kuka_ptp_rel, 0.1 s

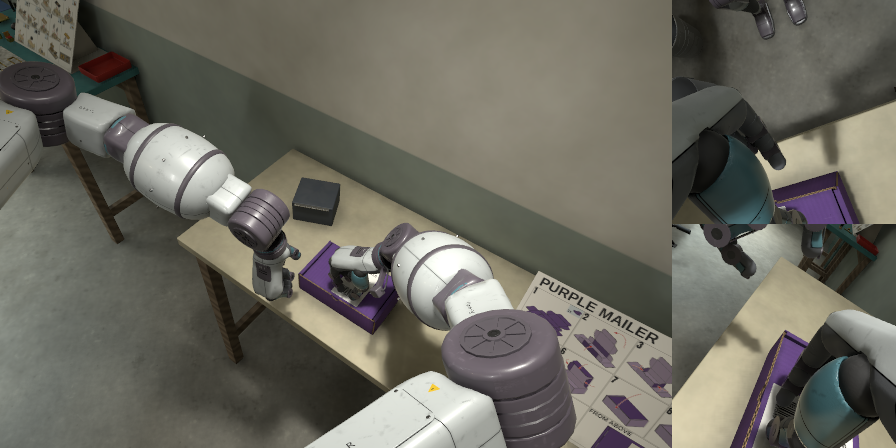R joints 114 22 -130 79 -28 36 104, 725 5 883, -4 0 -100, -3 100 1, 4, tips 22 40 153, 24 75 155, 9 54 93. L joints 109 40 -106 118 75 -70 -84, 629 95 976, 70 10 -70, 66 26 70, 30, tips 21 -23 153, 22 -93 154, 9 -54 93. Torso joints 514. Base. Camera 224 -346 1809, 52 41 -75, 64 -76 3

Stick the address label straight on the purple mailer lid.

R: PTP_REL {A1 -0.03, A2 -0.04, A3 0.01, A4 -0.07, A5 0.01, A6 0.03, A7 0.01}
R: GRIP(5.7)
R: SET_index({index_x 0.6, index_y 1.4, index_z 0.6})
L: PTP_REL {A1 -0.01, A2 0.02, A3 0.00, A4 -0.04, A5 0.02, A6 0.03, A7 -0.06}
L: GRIP(29.9)
